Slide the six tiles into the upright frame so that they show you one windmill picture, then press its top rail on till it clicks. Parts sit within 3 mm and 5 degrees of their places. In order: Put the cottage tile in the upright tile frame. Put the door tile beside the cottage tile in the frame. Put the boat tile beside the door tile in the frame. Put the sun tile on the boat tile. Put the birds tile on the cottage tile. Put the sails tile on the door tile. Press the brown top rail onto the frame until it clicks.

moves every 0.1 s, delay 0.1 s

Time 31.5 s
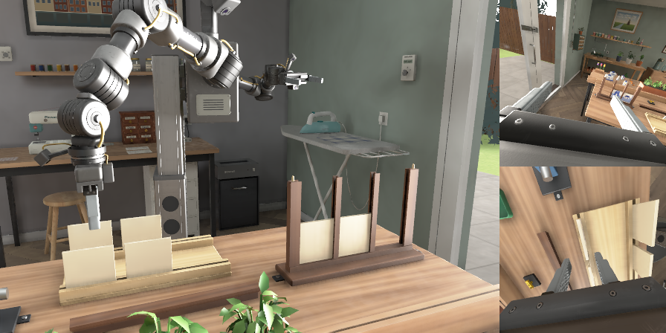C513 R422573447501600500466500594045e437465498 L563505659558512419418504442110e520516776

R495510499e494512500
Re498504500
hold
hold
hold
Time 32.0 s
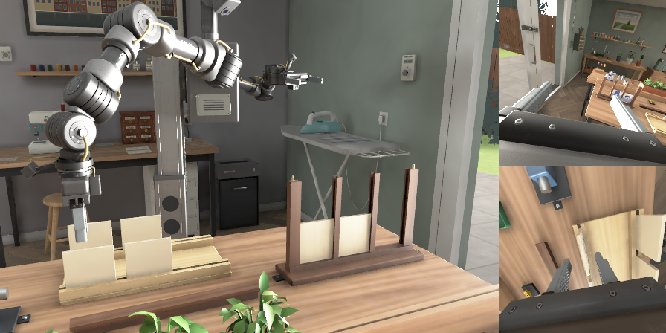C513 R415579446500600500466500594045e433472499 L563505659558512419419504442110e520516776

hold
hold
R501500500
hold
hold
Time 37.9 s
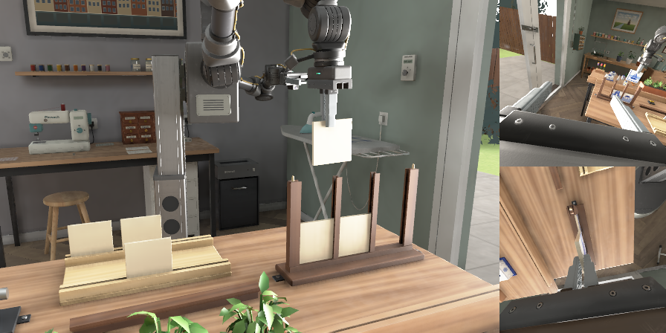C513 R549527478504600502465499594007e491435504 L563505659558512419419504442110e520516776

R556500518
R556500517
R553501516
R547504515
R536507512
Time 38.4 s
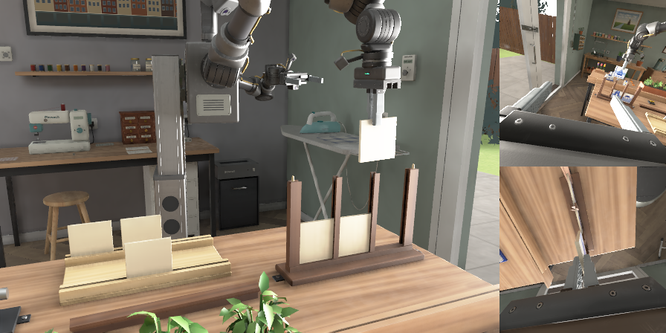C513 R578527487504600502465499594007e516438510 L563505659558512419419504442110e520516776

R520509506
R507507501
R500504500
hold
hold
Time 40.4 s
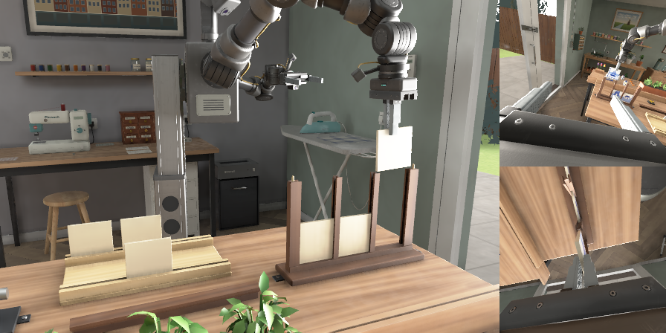C513 R586534490505600502465500594007e524443511 L563505659558512419419504442110e520516776

R499514500
R501521501498500504500
R503530501498500505500e523512507
R502539500
R501544500
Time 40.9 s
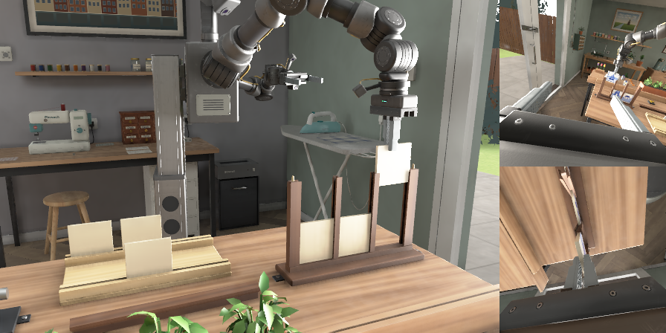C513 R587545491501600500465500594007e529447510 L563505659558512419419504442110e520516776

R499548500
R499549500500500500500
R499550500
R499550500
R499544500
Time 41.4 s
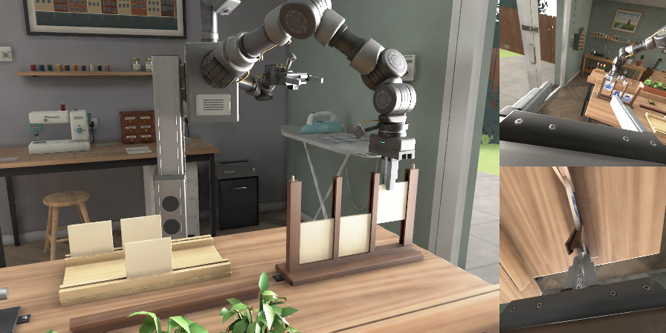C513 R587570491500600500465500594007e536461508 L563505659558512419419504442110e520516776

R499537500
R499525500
R499516500
R499507500
hold
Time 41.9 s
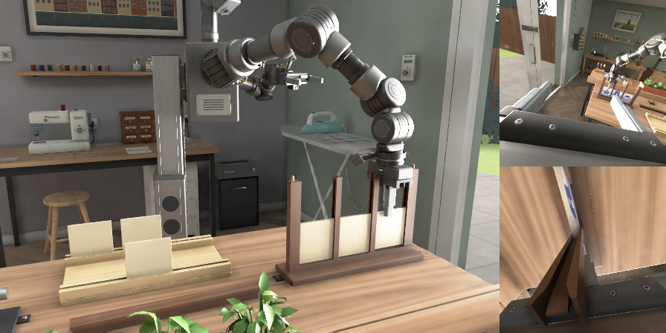C513 R587585491500600500465500594007e540473507 L563505659558512419419504442110e520516776

hold
R499500500500500500538
hold
hold
R500499500
hold
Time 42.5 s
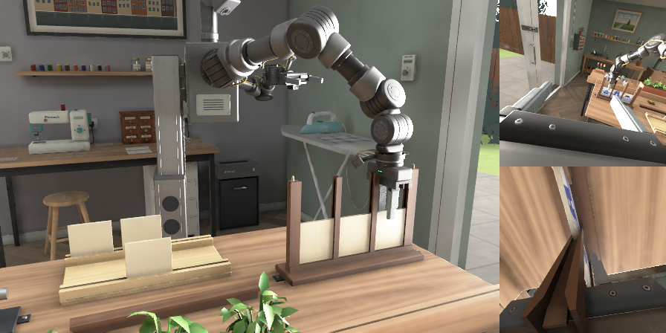C513 R587585491500600500465500594036e540473507 L563505659558512419419504442110e520516776

hold
R500497500
R500486500
R500472500
R500457501
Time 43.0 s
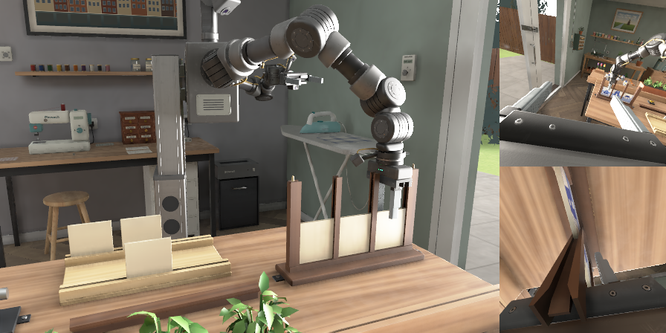C513 R587583490500600500465500594045e539472507 L563505659558512419419504442110e520516776

R500446501
R500442501e487463506
R497443500e486463508
R483454495
R467465491
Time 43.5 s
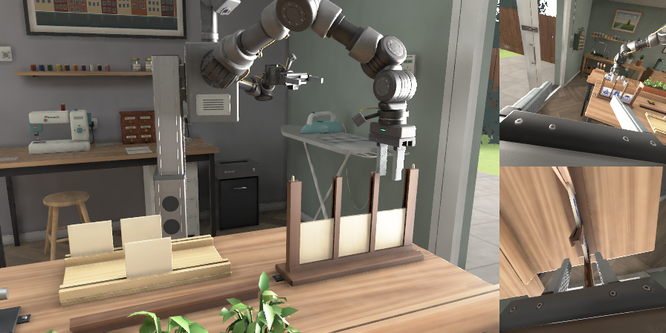C513 R587557491501600500465501594045e532455508 L563505659558512419419504442110e520516776

R454478486
R447486484
R444491484500500502500
R444492486499500503500e458486492
R443493486498500505500e464484498
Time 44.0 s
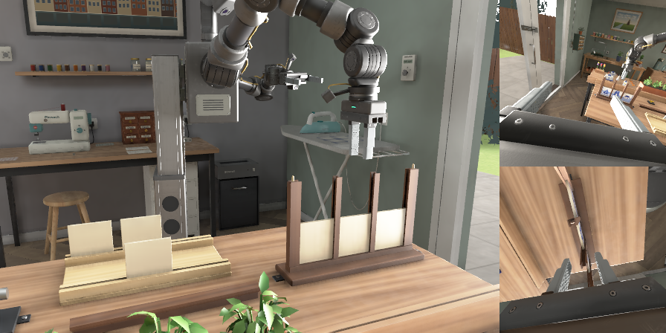C513 R564546484500600500465500594045e510446501 L563505659558512419418504442110e520516776

R442494487497500507500e469484501
R441498489497500508500e474486503
R441501491497500509500
R440505494497500510500
R441508497496500511500
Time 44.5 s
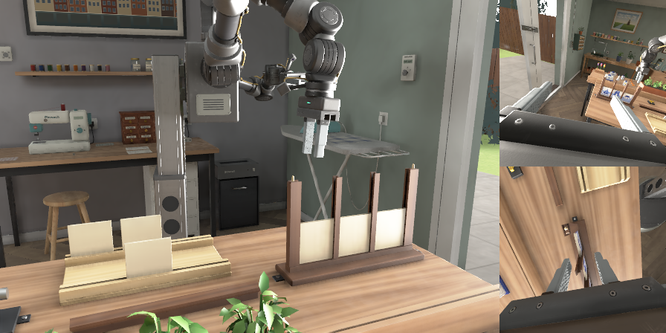C513 R535544478490599495465501594045e493439501 L563505659558512419419504442110e520516776

R441511500496501511500
R441513502496501512500
R442513502496500512500
R441513502495500512500
R442513502495500512500e501501499
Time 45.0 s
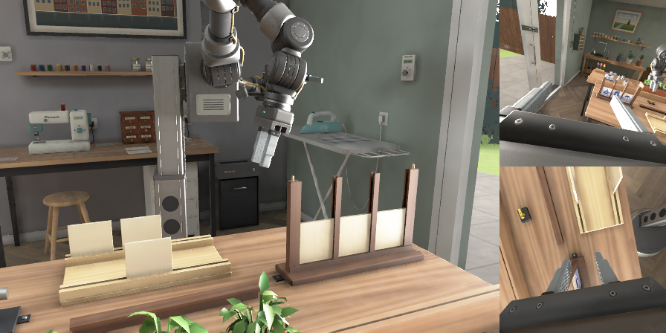C513 R504549478470595489465500594045e487436502 L563505659558512419419504442110e520516776

R441513503496500513500
R442512503496500513500
R442513503496500512500
R442513502496500512500
R441513502496500512500
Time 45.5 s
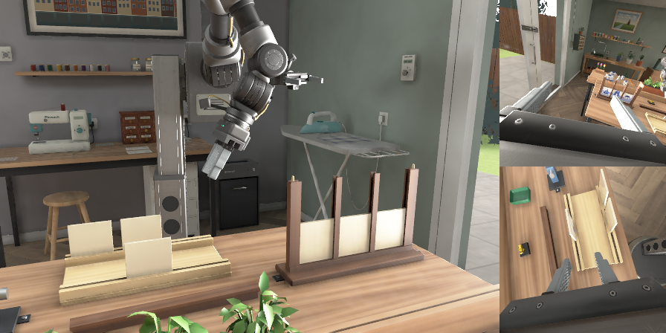C513 R475556479451585482465500594045e487439500 L563505659558512419419504442110e520516776

R442512503496500511500
R442512503496500511500
R443512503496500510500
R442513503496500510500
R443513503497500508500
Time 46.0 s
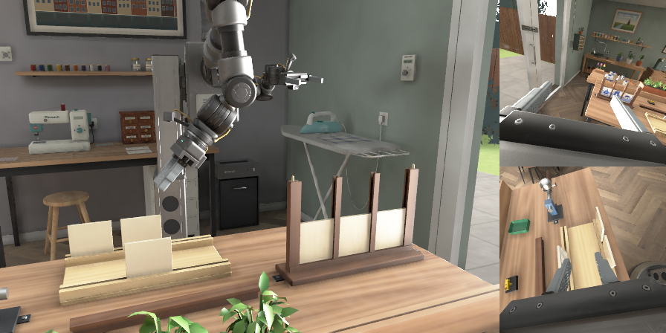C513 R445563481436573477465500594045e488450494 L563505659558512419419504442110e520516776

R444513503497500507500
R444513503498500505500
R444514504499500504500
R447516504499500502500
R454517503e506544491
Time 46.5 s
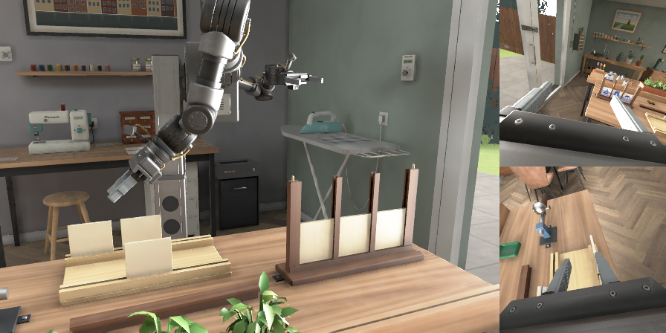C513 R415570482428564474465500594045e488468487 L563505659558512419419504442110e520516776

R468517502e508542494
R483516501e506534497
R495511501e503519499
R499504501
hold
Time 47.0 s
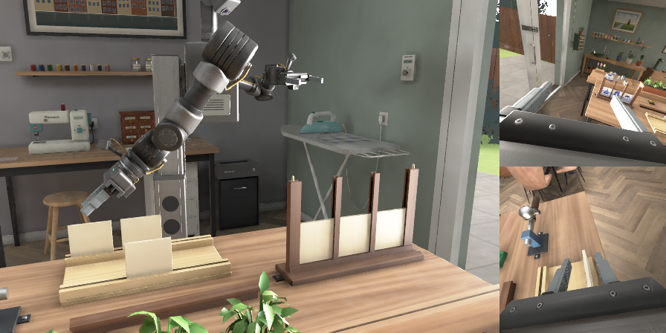C513 R401578483428564473465500594045e491486484 L563505659558512419419504442110e520516776

hold
hold
hold
R501500499
hold
R501500500
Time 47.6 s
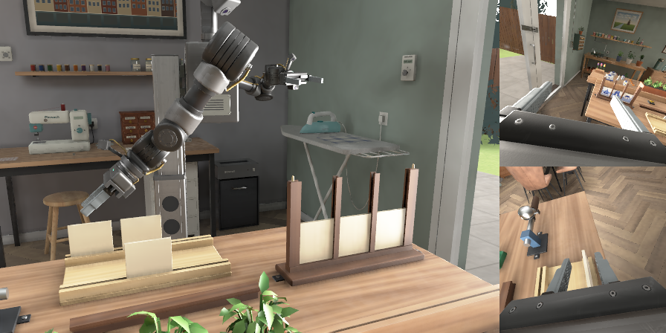C513 R401578483428564473466500594045e491486484 L563505659558512419419504442110e520516776

hold
R500500500
hold
R500505500
R500513501
R501520501
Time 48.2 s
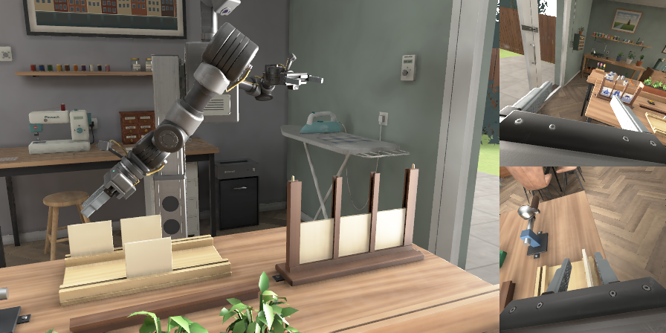C513 R401579483428564473465500594045e491486484 L563505659558512419419504442110e520516776

R501522500
R500519500
R500513500
R500508500
hold
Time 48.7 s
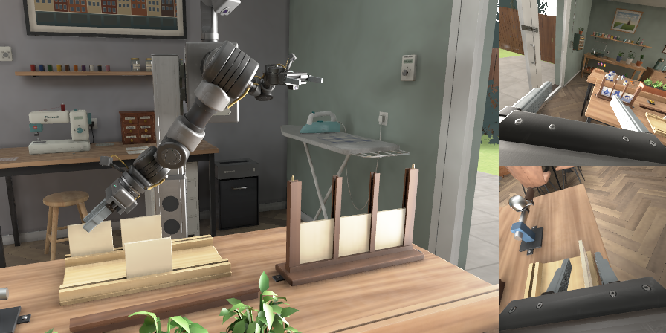C513 R401588483428564473466500594045e491496484 L563505659558512419419504442110e520516776

hold
hold
R500500500500500500460
R500500501500500500460
R500500501500500500460
R500500500500500500465
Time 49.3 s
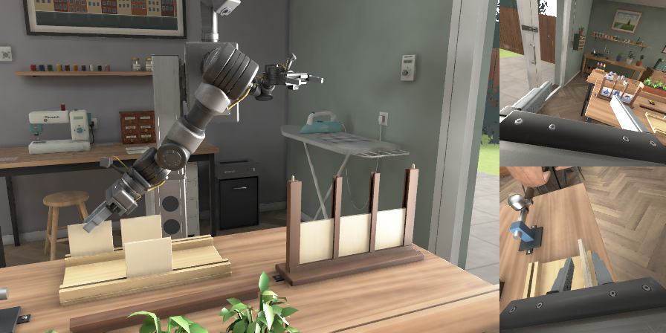C513 R401589483428564473466500594028e491496484 L563505659558512419419504442110e520516776

hold
hold
hold
hold
R500492500
R500479500
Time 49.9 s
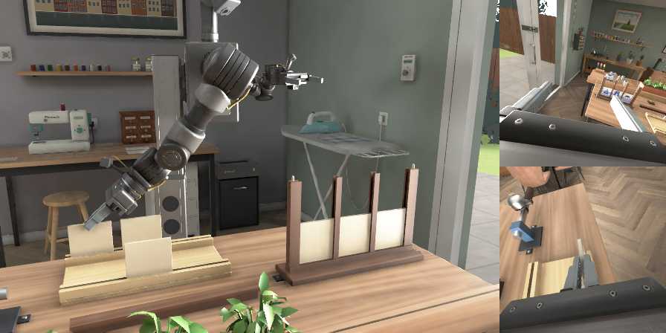C513 R401589483428564474466500594007e491496484 L563505659558512419419504442110e520516776

R503464498
R509453496e505448504
R518450491
R528454486500501500500
R537462482500502500500
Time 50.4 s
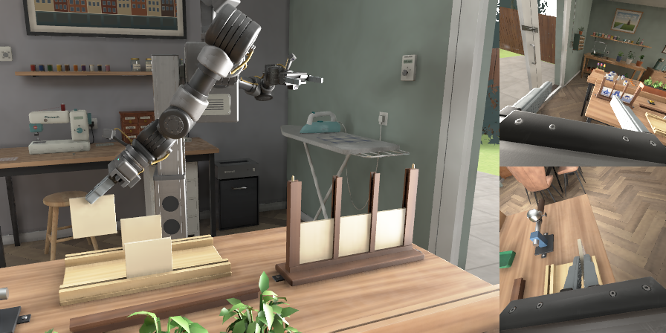C513 R407569480428564473466500594007e493476486 L563505659558512419419504442110e520516776

R543469479500503500500
R546473477500503499500
R546476477500504499500
R546476478500504499500
R547475480500504499500
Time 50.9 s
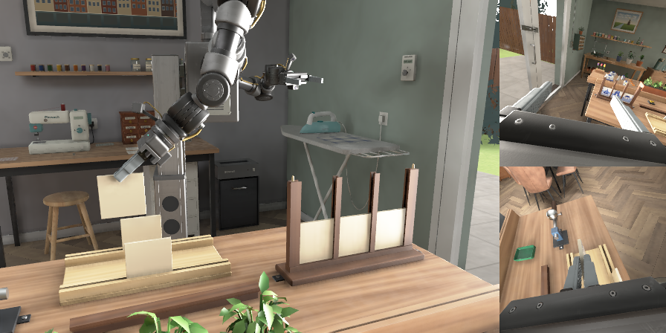C513 R429554470427565478471500596007e498451495 L563505659558512419419504442110e520516776

R548474483500504498500
R547473487500504498500
R548471491500504499500
R548470496501504499500
R549469500501503499500e522482522
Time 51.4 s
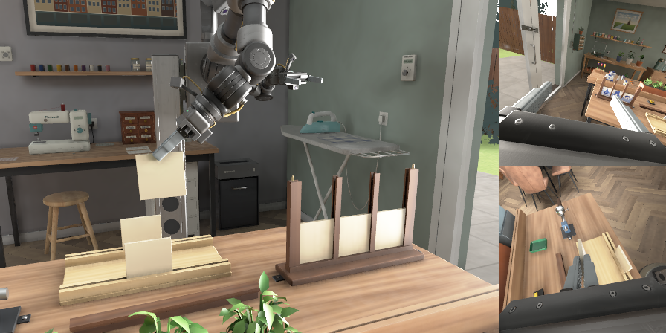C513 R451541463427567483477500597007e505439504 L563505659558512419419504442110e520516776

R548469502500503499500e523484524
R546471503e523487522
R543476503e521491520
R533485502
R519499501
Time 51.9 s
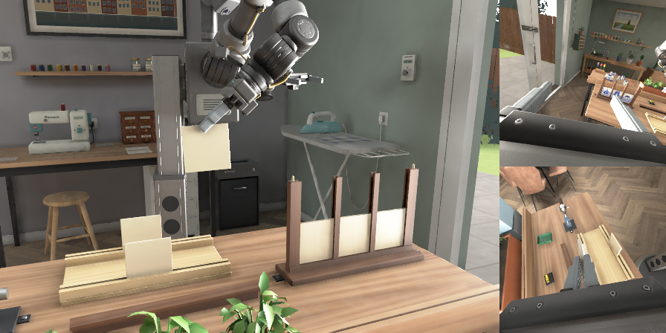C513 R478525464427567486481500598007e516431515 L563505659558512419419504442110e520516776

R507505500
R501505499
hold
hold
hold
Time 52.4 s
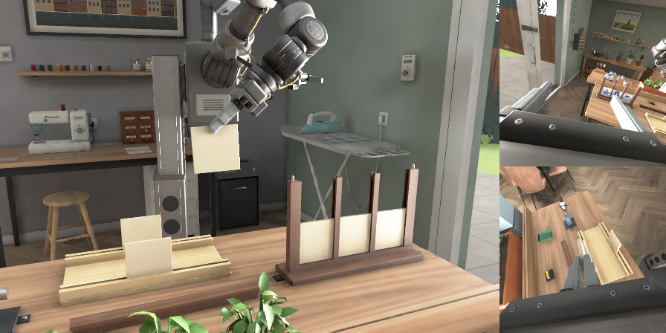C513 R481527463427567486481500598007e519433516 L563505659558512419419504442110e520516776

hold
hold
B503500501
B510500504
B522500507
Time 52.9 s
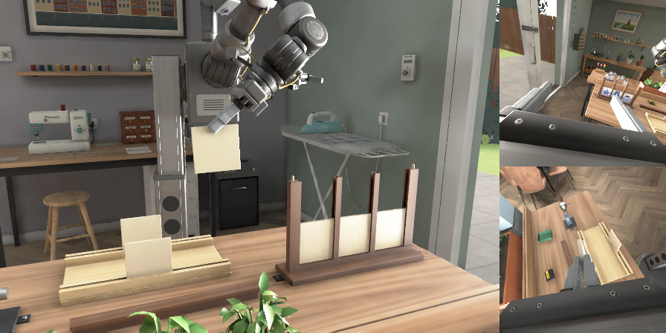C513 R481527464428568486481500598007e519433516 L563504659558512419419505442110e520516776

B534500511
B545501514
B553501518
B560501519
B566501519
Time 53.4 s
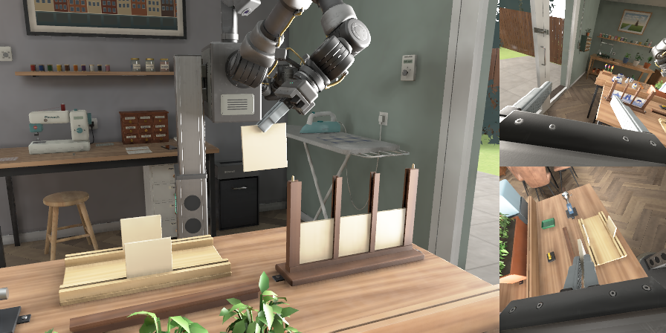C513 R512527469428567483476500597007e543433522 L584505668562512422422504438110e532516782

R501499501 B568501521
B569501522
B568502522
B563501521
B557501518
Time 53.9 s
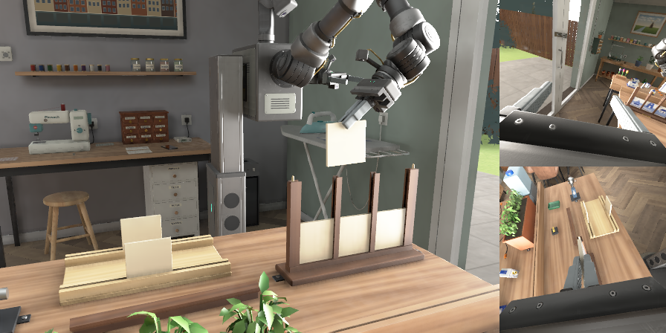C513 R560527481430567477469500595007e586433537 L616505686568512428427504432110e556516795

B549501515
B540501513
B530501509
B518500504
hold
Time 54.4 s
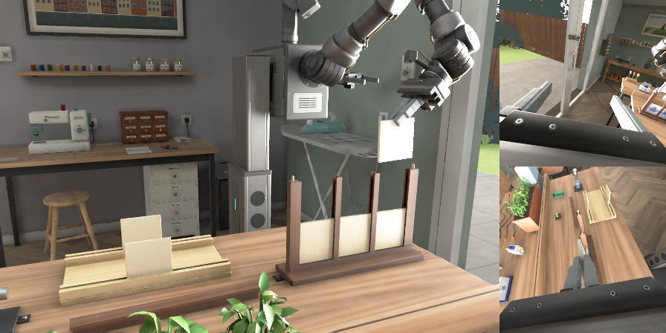C513 R589527491431567473464500593007e615433549 L635505698571512431430504429110e571516805

hold
hold
hold
hold
hold
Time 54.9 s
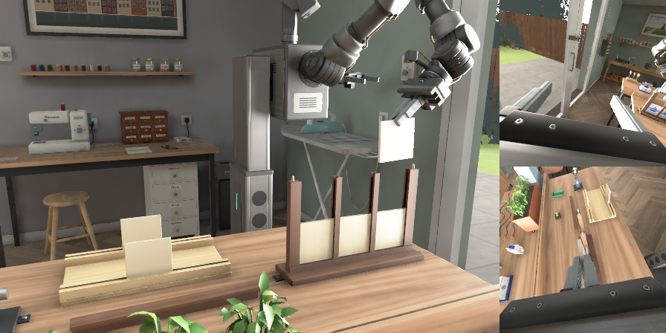C513 R588527491431568474464500593007e617433549 L635504697571512431430505429110e572516805

hold
hold
hold
hold
R498506500
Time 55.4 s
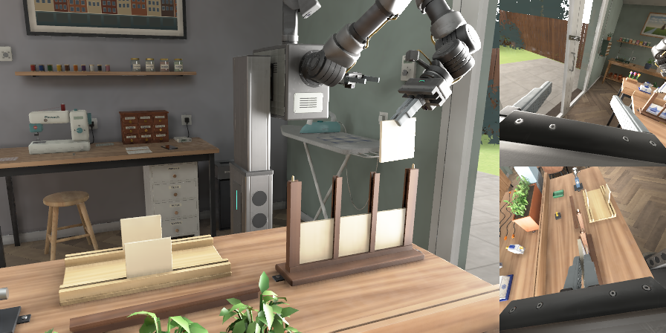C513 R589527491431568474464500593007e617433549 L635505697571512431430504429110e572516805

R495512499500501500500
R495513498
R497510498
R497509499
R497509500
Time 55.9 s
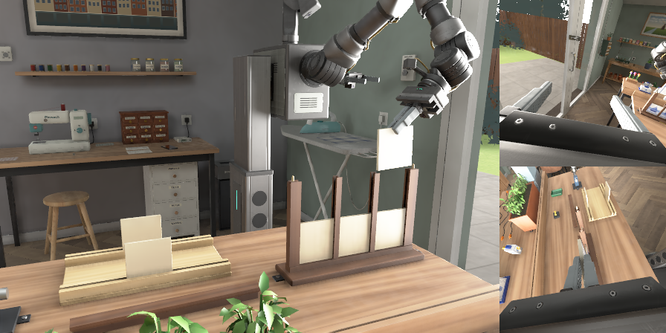C513 R587532490431568474465500594007e617435546 L635505697571512431430504429110e572516805

R498511500499500500500
R499514500499500501500
R502521501499500503500
R503529501498500505500
R503535501
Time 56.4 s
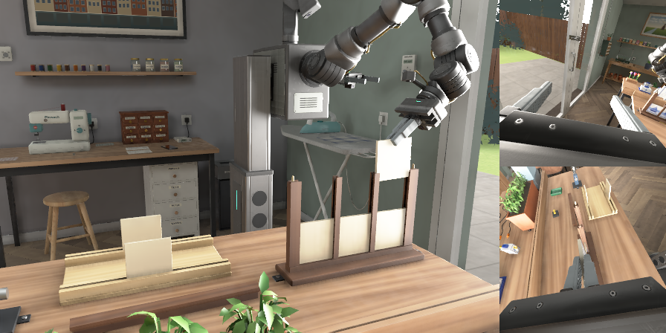C513 R587540491429565473465500594007e619441543 L635505698571512431430504429110e572516805

R501536500
R500533500
R499527500e505522491
R500518500
R500512500
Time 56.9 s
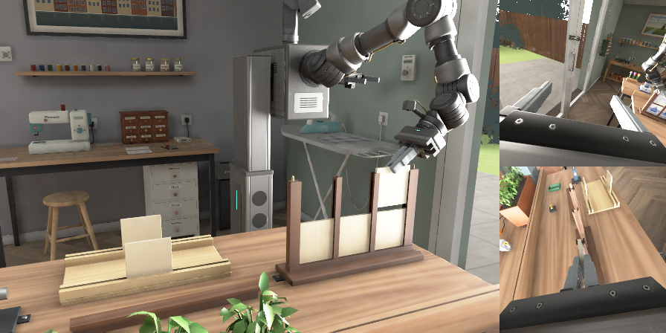C513 R588556491428564473465501594007e623455536 L635505698571512431430504429110e572516805

hold
hold
hold
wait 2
R500500500500500500537
hold
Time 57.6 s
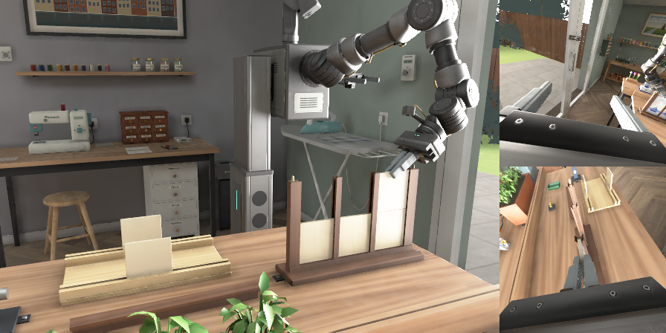C513 R588559491428564473465501594007e624458535 L635505698571512431430504429110e572516805

hold
hold
hold
hold
hold
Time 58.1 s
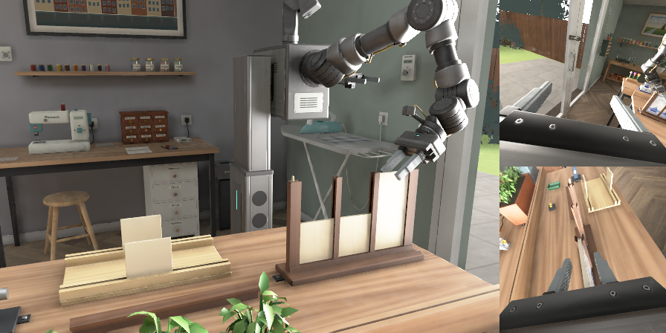C513 R588559490428564473465501594044e624458535 L635505698571512431430504429110e572516805

hold
R500493501
R500479500
R489471498
R471470493
R455476489
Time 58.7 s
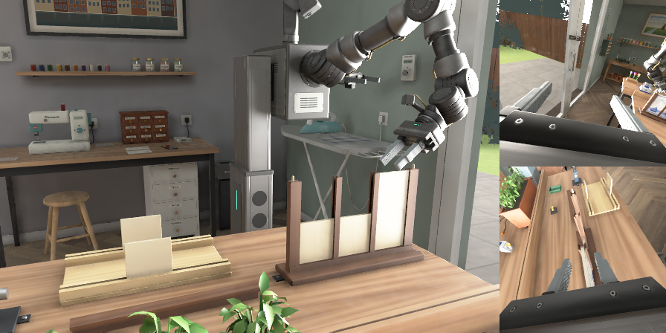C513 R585551490428564473465501594044e622452537 L636505698571512431430504429110e572516805

R447483486e479484495
R444488485e479489493
R445491486e480493492
R445493489
R444496491
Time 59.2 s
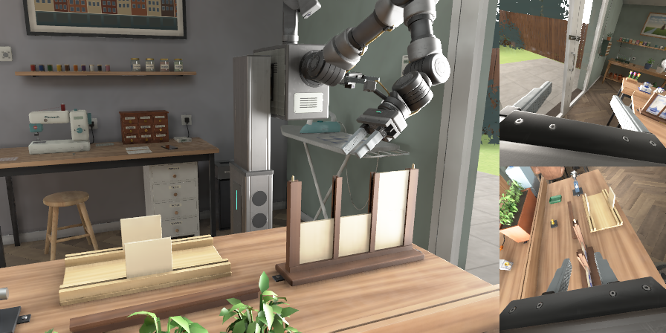C513 R558543483428564473465501594044e611444534 L635505697571512431430504429110e572516805

R443500495
R443504498
R444509501
R444513504
R445515506
